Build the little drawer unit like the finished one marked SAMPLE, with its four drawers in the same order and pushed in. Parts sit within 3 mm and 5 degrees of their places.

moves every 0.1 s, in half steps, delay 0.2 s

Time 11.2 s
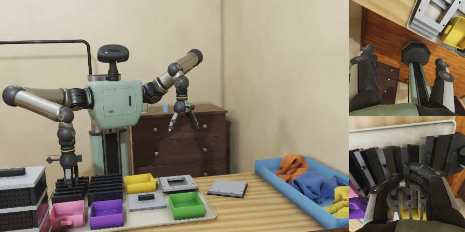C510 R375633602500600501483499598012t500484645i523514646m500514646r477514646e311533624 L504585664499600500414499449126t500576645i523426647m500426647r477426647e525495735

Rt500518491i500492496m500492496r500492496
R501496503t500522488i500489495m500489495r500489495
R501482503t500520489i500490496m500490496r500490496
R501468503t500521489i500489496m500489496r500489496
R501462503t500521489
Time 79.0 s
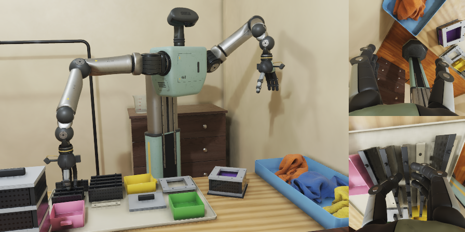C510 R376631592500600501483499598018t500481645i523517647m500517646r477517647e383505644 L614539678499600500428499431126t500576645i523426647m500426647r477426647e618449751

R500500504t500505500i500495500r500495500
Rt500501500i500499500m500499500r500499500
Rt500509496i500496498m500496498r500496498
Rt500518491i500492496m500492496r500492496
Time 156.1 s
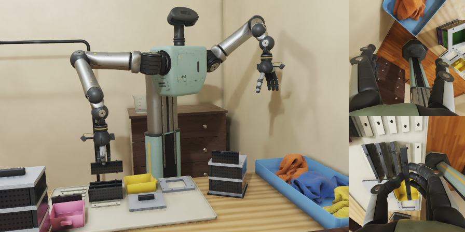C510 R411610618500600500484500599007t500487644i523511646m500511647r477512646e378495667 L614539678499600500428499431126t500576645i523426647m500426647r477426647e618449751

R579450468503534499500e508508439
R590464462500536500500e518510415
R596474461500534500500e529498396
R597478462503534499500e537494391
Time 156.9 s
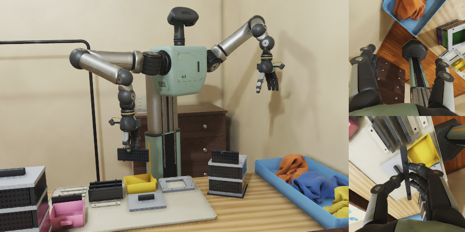C510 R447593602501600502530498595007t500487644i523511646m500511647r477512646e386493638 L614539678499600500428499431126t500576645i523426647m500426647r477426647e618449751

R597478479500532500500
R570484490500524500500
R537490498500514500500
R519492503500508500500t500516493m500489495
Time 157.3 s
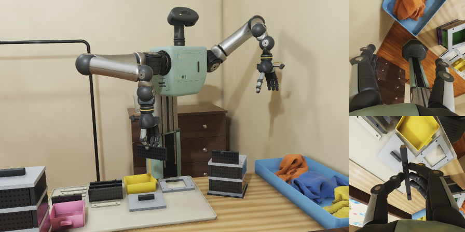C510 R468589597501600502551497586007t500487644i523511646m500511647r477512646e399500619 L614539678499600500428499431126t500576645i523426647m500426647r477426647e618449751

R516494504498506499500
R518494500499506497500
R521494499501506498500
R522494500500506500500
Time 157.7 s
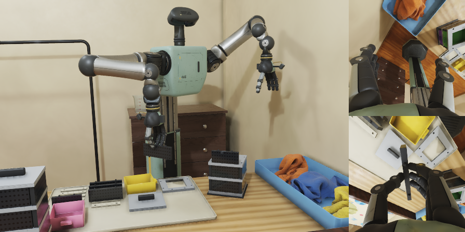C510 R473588597502600502557498582007t500487644i523511646m500511646r477512646e403501614 L614539678499600499428499431126t500576645i523426647m500426647r477426647e618449752

R520494501500506500500
R521494502500506500500
R519494503500508500500
R530490502500512500500e528502476
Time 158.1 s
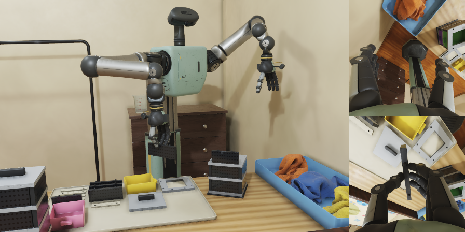C510 R477588596502600502561497580007t500487644i523511646m500511646r477512646e406502611 L614539678499600500428499431126t500576645i523426647m500426647r477426647e618449751

R565482504500522500500e560486456 Le500498496
R596478505500530500500e588476441
R618470510500538500500e609462434
R619468517500538500500e614448443
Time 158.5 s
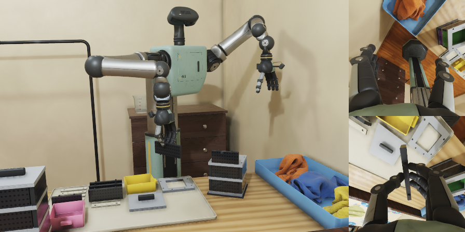C510 R486586596503600503569496573007t500487644i523511646m500511646r477512646e412502606 L614539678499600500428499431126t500576645i523426647m500426647r477426647e618449751

R608474525500534500500e608440458
R600474528501532498500e610436472
R599474529499534497500e610438481
R601474530499534497500e609454487
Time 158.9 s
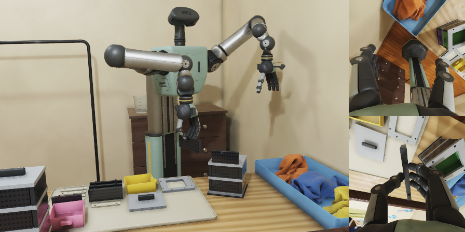C510 R511581599502600502585497552007t500487644i523511646m500511646r477512646e436492594 L615539678499600500428499431126t500576645i523426647m500426647r477426647e618449752

R601476530501532498500e608470494
R603476531501532498500e608466503
R603474531501534498500e604460512
R599474529501534498500e601472517
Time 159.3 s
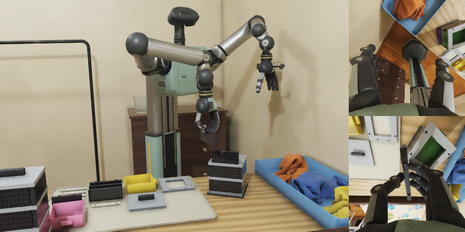C510 R533576606503600501596496529007t500487644i523511646m500511646r477512646e459481591 L614539678499600500428499431126t500576645i523426647m500426647r477426647e618449752

R600476532501534498500
R598482531501534498500
R591494528499534497500
R579514521499536497500
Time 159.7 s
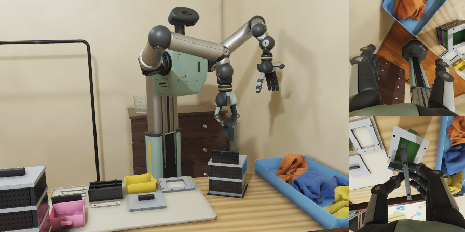C510 R555571612504600501600496504007t500487644i523511646m500511646r477512646e481475595 L615539678499600500428499431126t500576645i523426647m500426647r477426647e618449752

R563536518499536497500
R545556513501534498500e555538514
R525574508499532497500e542544510
R509576504499524497500
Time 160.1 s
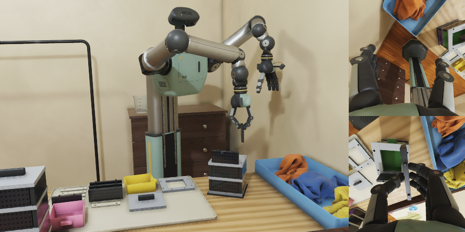C510 R570575616504600499598496481007t500487644i523511646m500511646r477512646e499479599 L615539678499600499428499431126t500576645i523426647m500426647r477426647e618449752

R501560503499512497500
R498536499
R496514500500500500500
hold
